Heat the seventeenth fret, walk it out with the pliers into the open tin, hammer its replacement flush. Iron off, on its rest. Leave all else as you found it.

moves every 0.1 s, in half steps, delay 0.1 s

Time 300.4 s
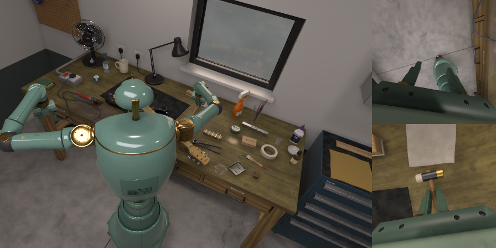C543 R558794614511597523590500457012e571729532 L334756500500600500582500558060e328720430

R499524497
hold
hold
hold
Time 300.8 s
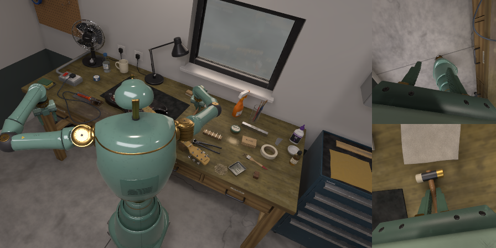C543 R558801613511596524591500458012e570732532 L334756500500600500582500558060e328720430

hold
hold
R501496498
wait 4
R500500500
R500502500
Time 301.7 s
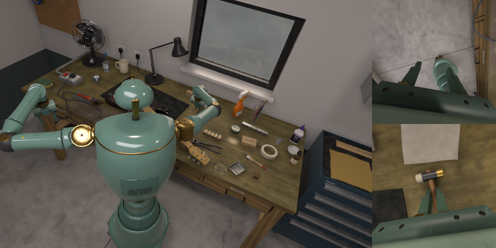C543 R558800613511596524591500458012e570732532 L334756500500600500582500558060e328720430

R500504500
hold
R501502498
R499502497
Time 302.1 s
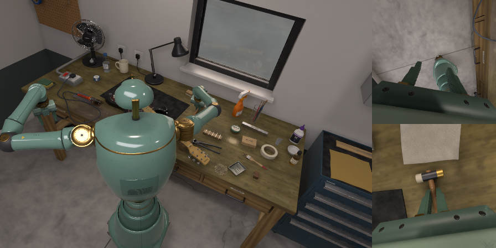C543 R558801614511596524591500458012e570732532 L334756500500600500582500558060e328720430

R501504498
R500504500
hold
R500502500
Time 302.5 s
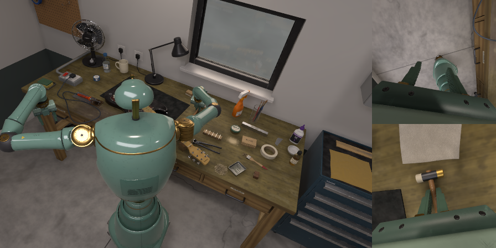C543 R558802614511596524591500458012e570733532 L334756500500600500582500558060e328720430

R501502498
R501504498
R500498500
hold
hold
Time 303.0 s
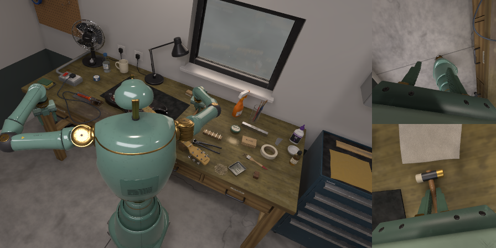C543 R558803613511596524591500458012e570733532 L334756500500600500582500558060e328720430

hold
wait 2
R501498498500500500532
hold
hold
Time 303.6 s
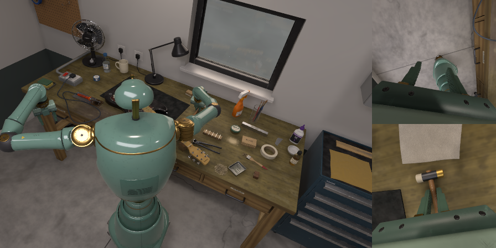C543 R558803614511596524591500458030e570733532 L334756500500600500582500558060e328720430

R500500500
hold
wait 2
R500472500
R500428500
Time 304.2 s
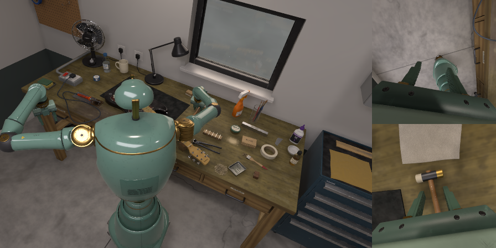C543 R558802613511597524591500458044e570733532 L334756500500600500582500558060e328720430

R501398498
R501390498
R502390501
R501392503
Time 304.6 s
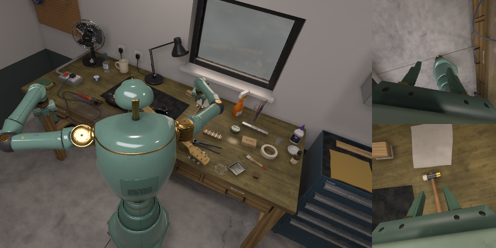C543 R558781613511596524591500458044e573726531 L334756500500600500582500558060e328720430

R500416500
R500460500
R501492498
R500500500
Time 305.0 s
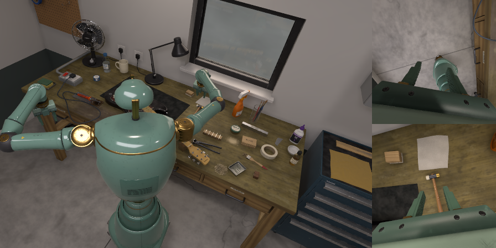C543 R558768613511597524591500458044e573720531 L334756500500600500582500558060e328720430

R500498500500502500504
R496492471497504501500
R488486429494510504504
R484480401492514507500
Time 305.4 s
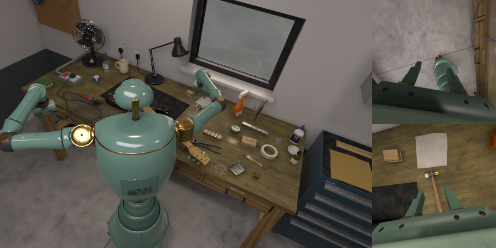C543 R558767610511597522590500456052e574720530 L334757500501600500582500558060e328720430

R484478392489514508505
R484478392488514507500
R481480393488514507504
R482478391489516508500
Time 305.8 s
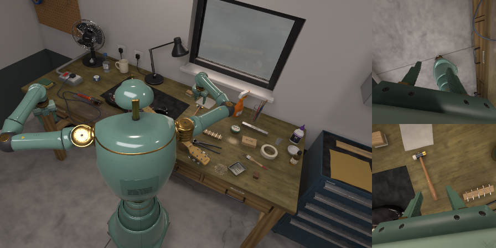C543 R554762587508599515585501447061e585717518 L334756500501600500582500558060e328720430

R482478391488516507504
R481478393488514507500
R481478393488514507505
R482478391488514507500
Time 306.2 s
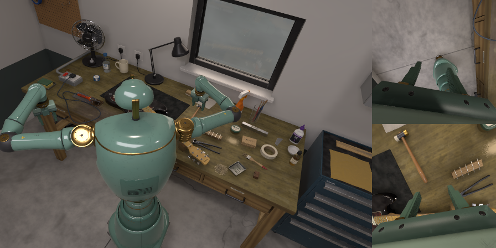C543 R549758565504600507579501438070e592716507 L334756500501600500582500558060e328720430

R481478393488514507500
R486484420490512506500
R493492461
hold
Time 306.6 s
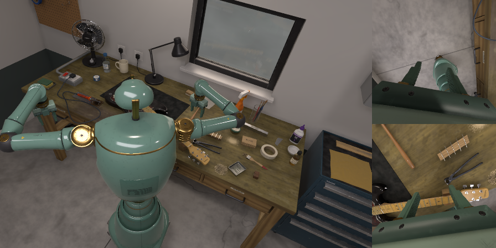C543 R546754546500600501573501431070e597716497 L334756500501600500582500558060e328720430

R500500500
hold
hold
hold
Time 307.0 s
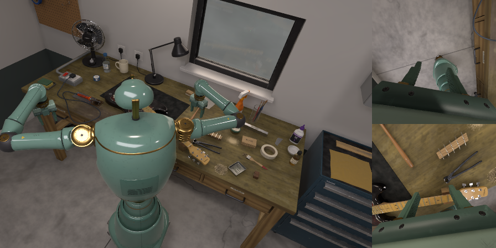C543 R546754546500600500573500431070e597716496 L334756500500600500582500558060e328720430

hold
hold
hold
hold
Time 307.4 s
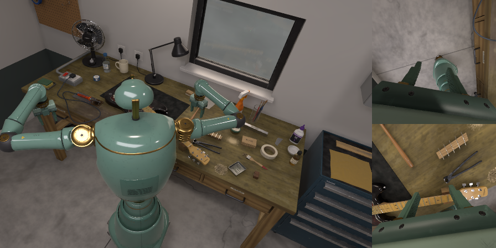C543 R546754546500600500573500431070e597716496 L334756500500600500582500558060e328720430

hold
hold
hold
hold
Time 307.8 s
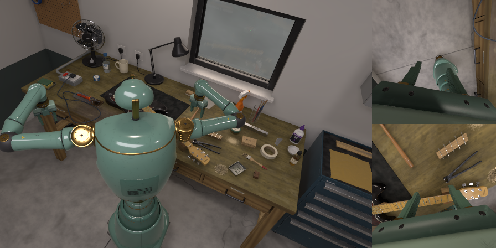C543 R546754546500600500573500431070e597716496 L334756500500600500582500558060e328720430

done
